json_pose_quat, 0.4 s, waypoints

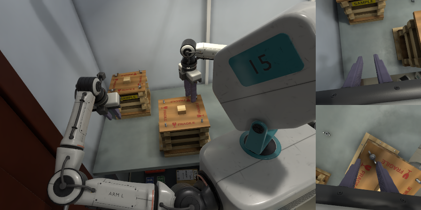R 515 -29 220, 0 -1 -100, -100 0 0, 44. L 518 348 269, 36 -14 -92, -35 -94 1, 31. Base. Camera -154 321 846, 73 -19 -66, -37 -92 -14
{"right": {"position": [0.515, -0.029, 0.220], "rotation": [0.003, 0.708, -0.706, 0.002], "gripper": 0.044}, "left": {"position": [0.518, 0.348, 0.269], "rotation": [0.037, 0.965, -0.172, 0.193], "gripper": 0.031}, "base": [0.000, 0.000, 0.000]}

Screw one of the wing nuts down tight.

{"right": {"position": [0.554, -0.029, 0.220], "rotation": [0.000, 0.704, -0.710, 0.001]}, "left": {"rotation": [0.035, 0.965, -0.170, 0.194]}}
